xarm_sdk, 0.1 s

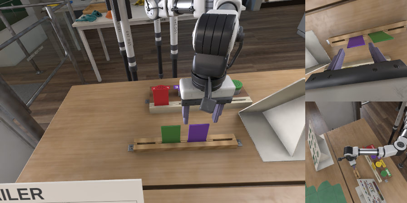R 857 -157 134, -1 0 -100, -38 -92 0, 67. Base. Camera 1087 -356 478, -70 22 -68, 38 92 -9
arm.set_servo_cartesian([857.2, -157.3, 133.7, 179.8, 0.4, -22.4])
arm.set_gripper_position(517)
base.move(0.0, 0.0, 0.0)

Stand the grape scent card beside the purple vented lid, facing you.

arm.set_servo_cartesian([857.7, -156.4, 123.7, 179.8, 0.3, -22.4])
base.move(0.1, 0.0, 0.0)
